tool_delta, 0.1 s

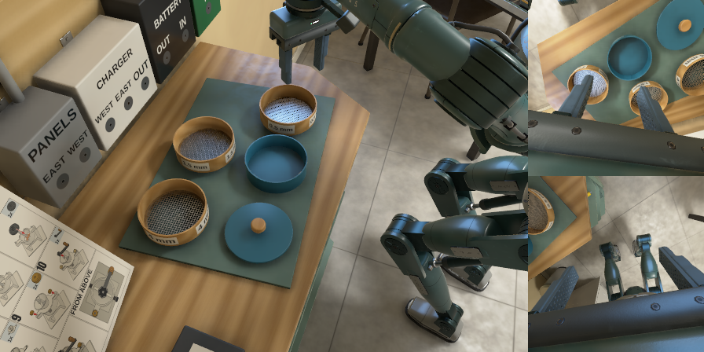R 294 436 912, 0 100 0, 65 0 76, 110. L 58 492 615, 0 100 0, -85 0 -52, 60. Base. Camera 776, -2 80 61, 100 2 0

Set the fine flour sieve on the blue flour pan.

L491493519500499518470 B500500500
